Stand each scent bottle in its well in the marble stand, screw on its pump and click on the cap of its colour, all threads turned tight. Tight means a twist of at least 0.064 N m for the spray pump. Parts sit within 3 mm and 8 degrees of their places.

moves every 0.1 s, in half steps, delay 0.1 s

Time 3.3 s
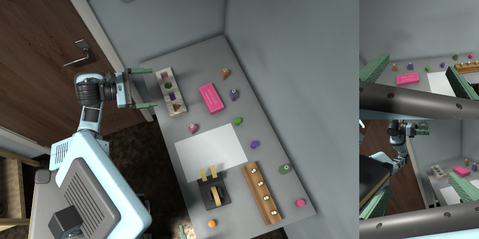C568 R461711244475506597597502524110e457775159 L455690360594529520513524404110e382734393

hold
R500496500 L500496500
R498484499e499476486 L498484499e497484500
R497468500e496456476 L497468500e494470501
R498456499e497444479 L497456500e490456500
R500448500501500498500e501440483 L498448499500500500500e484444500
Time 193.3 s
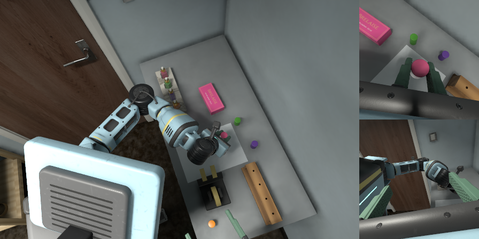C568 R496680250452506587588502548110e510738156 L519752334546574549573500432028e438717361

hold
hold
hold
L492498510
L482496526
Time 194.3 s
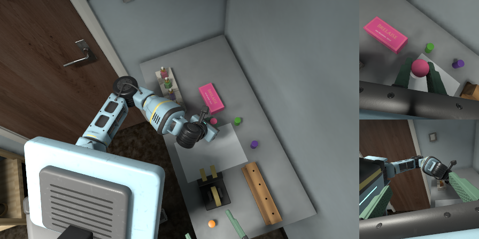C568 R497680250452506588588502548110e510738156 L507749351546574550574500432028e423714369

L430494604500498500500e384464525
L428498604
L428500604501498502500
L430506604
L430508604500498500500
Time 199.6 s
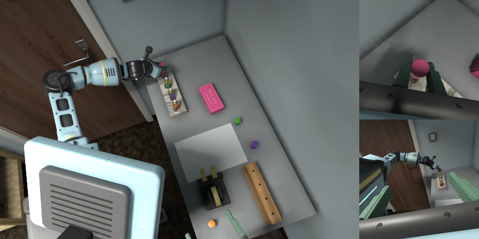C568 R497680250452506588588502548110e510738156 L450763431544573553577501436028e363694368

L501504502
L500512500
L500516500
L500514500
hold
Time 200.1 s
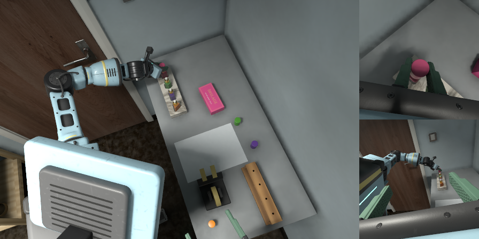C568 R496680250452506588588502548110e510738156 L451766432544573553577501436028e364695369

hold
L500500500
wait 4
L498500501
hold
hold
hold
L500504500
L500510500
L500514500
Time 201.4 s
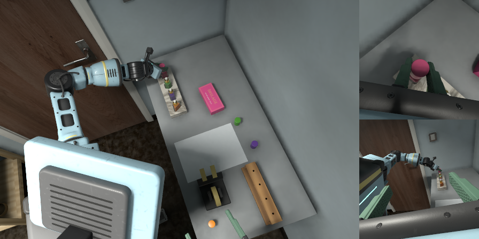C568 R496680250452506588588502548110e510738156 L450766432544573553577501436028e364695369

L500514500
L500512500
L500512500
L500518500
L500524500
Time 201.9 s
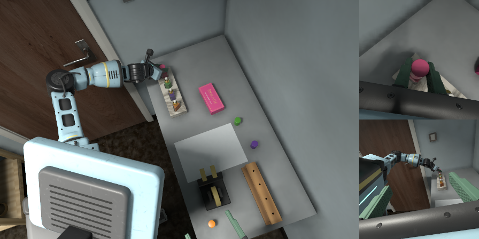C568 R496680250452506588588502548110e510738156 L450769432544572554577501436028e365696369

L500528500
L498534501
L500540500497500503500
L500542500
L500538500
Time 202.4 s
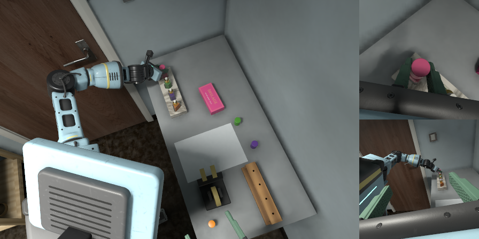C568 R496680249452506588588502548110e510738156 L450770432545571554577500436028e366696369

L500538500
L500540500
hold
hold
L501506502
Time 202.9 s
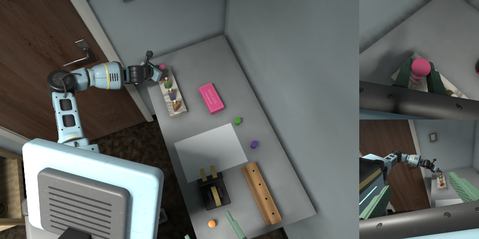C568 R496680249452506588588502548110e510738156 L450771432546570554577500436028e366696369

L501504502
hold
L499504498501500502510
L499502498
L500500500
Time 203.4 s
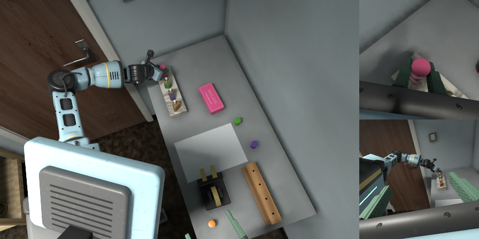C568 R496680250452506588588502548110e510738156 L450771432544572554577501436035e366696369

hold
L502498499
hold
hold
hold
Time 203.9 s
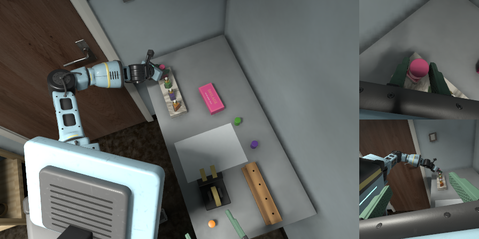C568 R496680250452506588588502548110e510738156 L451770432544572553577501436038e366696369

hold
L500488500
L500472500
L505452495
L513442486500502500500
L535454468498508501500
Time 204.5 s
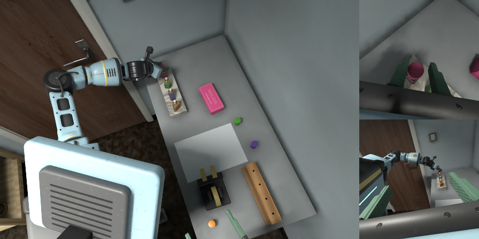C568 R496680250452506588588502548110e510738156 L451764431544572553577501436038e364694368

L560474447498512501500
L580496429498514501500
L590512418500516500505
L593520413500518500500
L593520413498518501509
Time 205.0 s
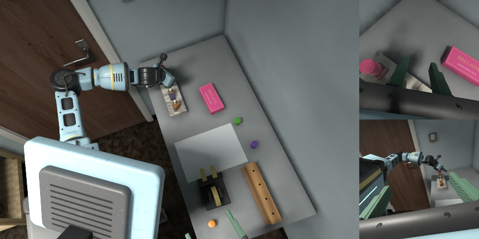C568 R496680250452506588588502548110e510738156 L468759416549573547569500428040e369697371

L593522413499518502500
L595522413499518502505
L593522413498518501500e577534508
L593522413500518500503
L593520413500518500500
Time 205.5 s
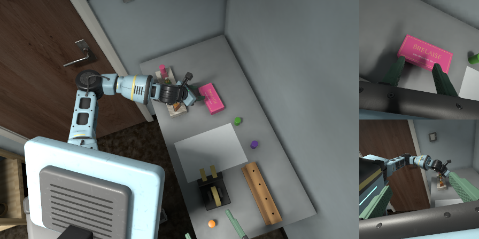C568 R496680250452506588588502548110e510738156 L496765389556574536554500416057e388707374

L591524414498518501500
L589524414498518501500
L585526417498516501500
L578526427500514500500e579526477
L566524439500512500500
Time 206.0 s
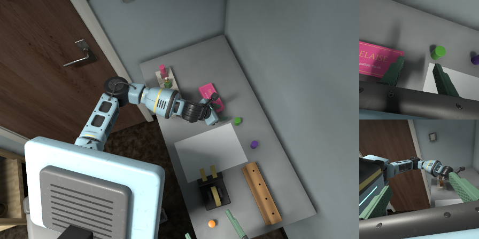C568 R496680250452506588588502548110e510738156 L521772365560575526540499408057e412718371

L546516457500510500500
L526514472
L511504489500502500500
hold
hold
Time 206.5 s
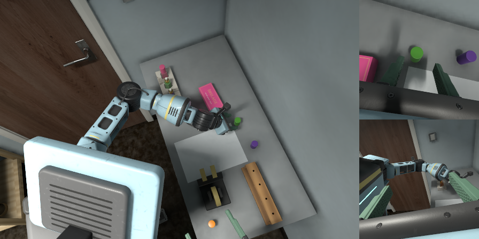C568 R496680250452506588588502548110e510738156 L530775357562576522534500406057e423721367

hold
L503508503500500500497
L509518510500500500492
L519530516
L527538517499500498497
L531538515
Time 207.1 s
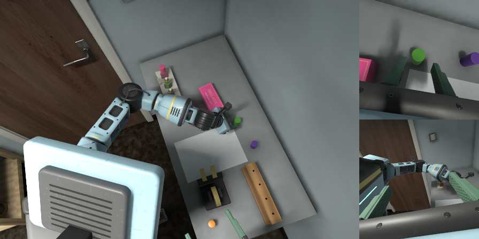C568 R496680250452506588588502548110e510738156 L533779359562576522534500406049e425723366

L530532513
L521522509
L512514505500500500467
hold
hold
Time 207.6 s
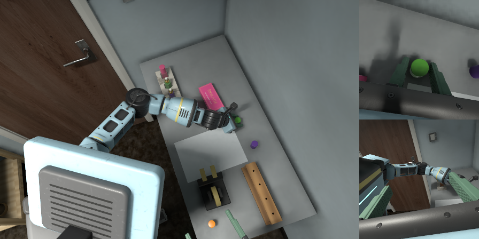C568 R496680250452506588588502548110e510738156 L539786362562575522534499406032e431727362

hold
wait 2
L499490502
L493476506500498500500
L479460514500490500500e482476517
L461448525500482500500
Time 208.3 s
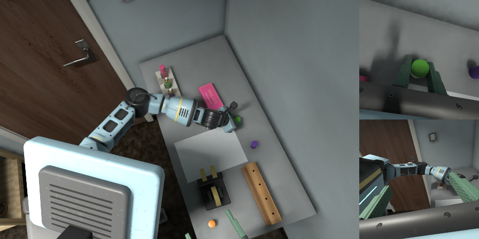C568 R496680250452506588588502548110e510738156 L539784363562575523535499406028e430726363

L439442543500472500500
L418444557500464500500
L404452567500456500500
L397460571501454502500
L393466572501452502500
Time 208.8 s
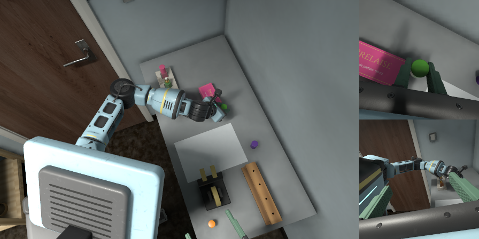C568 R496680250452506588588502548110e510738156 L520770375553575539560499420028e416718370

L391468573500450500500e436468517
L391470571500450500500e437466513
L389470571501452502500
L389470571501452502500
L388474569501450502500
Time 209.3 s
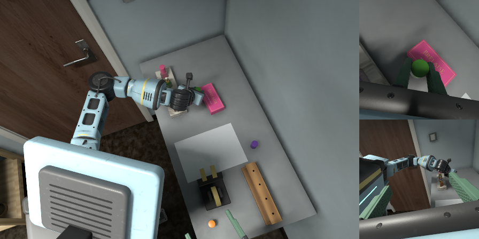C568 R496680250452506588588502548110e510737156 L490761395530575558589499455028e397710374

L391478566500452500500
L399490562500456500500
L411500555501462502500
L427508544501468502500
L452508529500478500500
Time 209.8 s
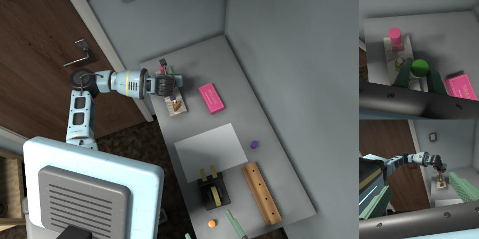C568 R496680250452506588588502548110e510738156 L461757412503576565600500496028e383704374

L471506516500486500500
L488504507
hold
hold
hold
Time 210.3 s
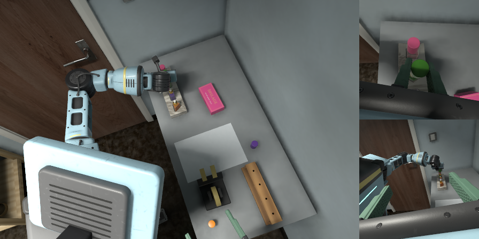C568 R496680250452506588588502548110e510738156 L454758417495576565600500508028e381703373

L499508498499500498500
L497516497
L497520497
L498522499
L499522498
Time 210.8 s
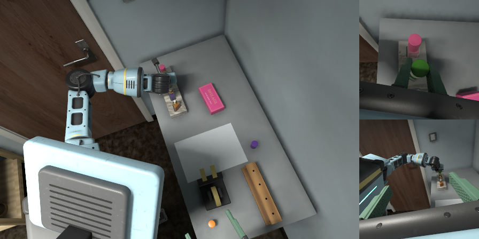C568 R496680250452506588588502548110e510738156 L453762416496576565600499508028e380703373

L500520500499500498500
L500518500
L500518500
hold
hold
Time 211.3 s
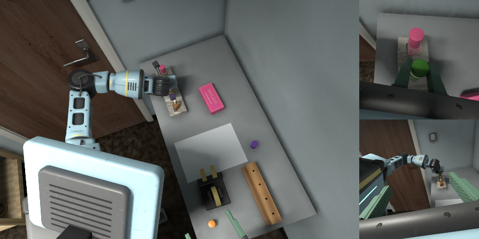C568 R496680250452506588588502548110e510738156 L453767416496576565600498508028e381704373

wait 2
L500500500
L500504500
L500510500
L500512500
L500512500
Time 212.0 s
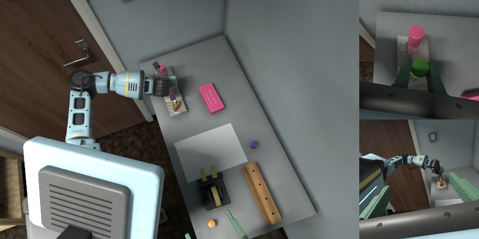C568 R496680250452506588588502548110e510738156 L453768416496576565600498508028e381705373

L499516498
L500522500
L500528500
L500534500
L499534502
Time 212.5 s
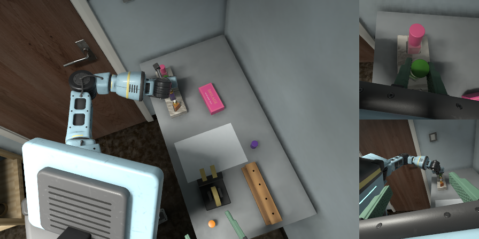C568 R496680249452506588588502548110e510738156 L453770416496575566600498508029e382705373

L500524500
L500528500
L500534500
L500538500
L500538500
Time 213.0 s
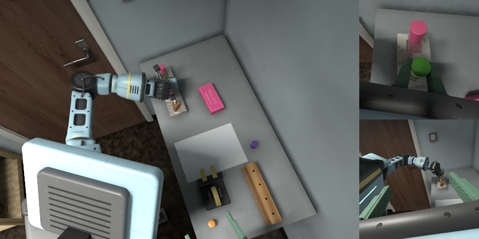C568 R496680249452506588588502548110e510738156 L453772416496575566600498509028e383706373

L500540500
hold
hold
L500522500
L500506500
L500502500
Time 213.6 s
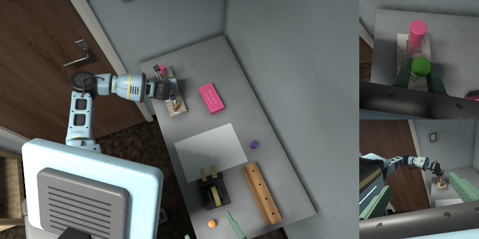C568 R496680249452506588588502548110e510738156 L453772416496574567600498508028e383706373

L500502500498502501510
L500500500
L500496500
hold
hold
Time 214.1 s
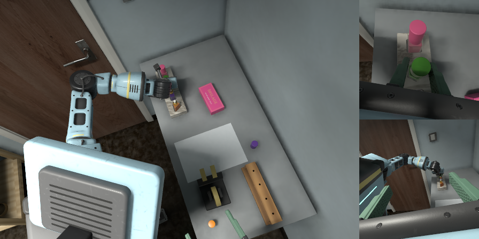C568 R496680250452506588588502548110e510738156 L453771416496576565600499507038e382706373

hold
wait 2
L500490500
L500478500
L500462500
L500450500498498501495
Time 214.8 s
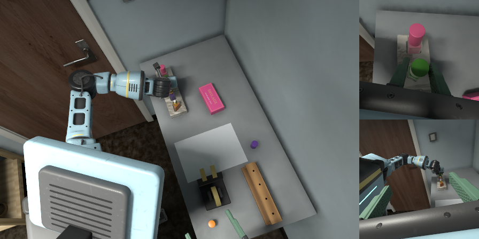C568 R496680250452506588588502548110e510738156 L453768416496576565600499507038e381705373

L502450499492498500500
L500460500481500499481
L498480501465500499500
L499498498452498498489
L503510495449498497500
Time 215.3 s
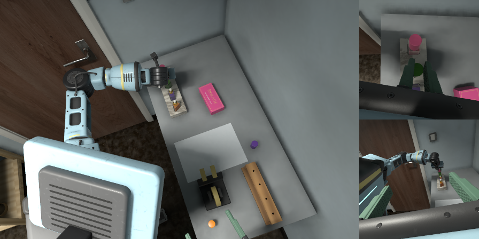C568 R496680250452506588588502548110e510738156 L453757416497585552600499508018e379702373

L500512494454500498500
L501510496469500500500
L501510498484500500494
hold
hold
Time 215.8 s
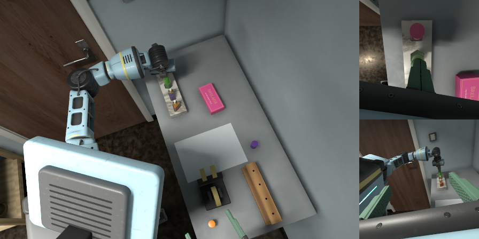C568 R496680250452506588588502548110e510738156 L454760415498598521600500508000e383703374

hold
L498502501
L498506501
L500510500
L500510500
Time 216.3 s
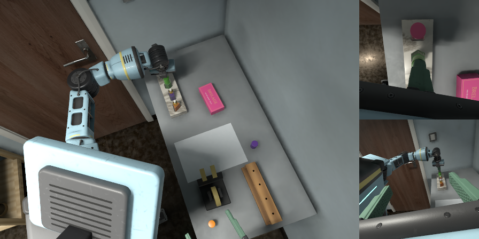C568 R496680250452506588588502548110e510738156 L453761415498598520600500508000e383703374

L500510500
L500510500
L500512500
L500514500
L500518500
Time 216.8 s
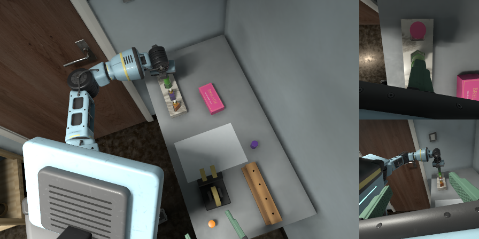C568 R496680250452506588588502548110e510738156 L454762415498598520600500508000e383703374

L500522500498500501500
L498526501
L498530501
L499532502
L499536502
